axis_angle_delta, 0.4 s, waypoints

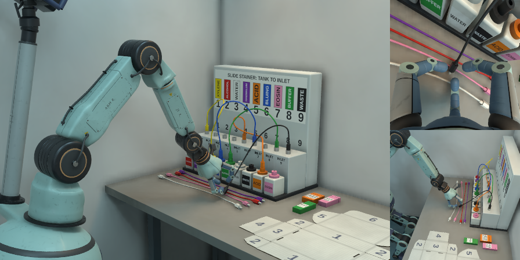R 587 16 39, 63 -3 -77, -3 -100 1, 32, tips 0 -24 132, 21 12 133, -21 12 132. Base. Camera -595 -1218 610, 63 75 -21, 76 -65 0

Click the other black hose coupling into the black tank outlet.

position: 2.0 -0.4 -0.6; rotation: -0.52 0.21 0.83 7.3; gripper: 3.0; thumb: 0.0 0.3 0.0; index: -0.2 -0.1 0.0; middle: 0.2 -0.1 0.0
base: 0.0 0.0 0.0
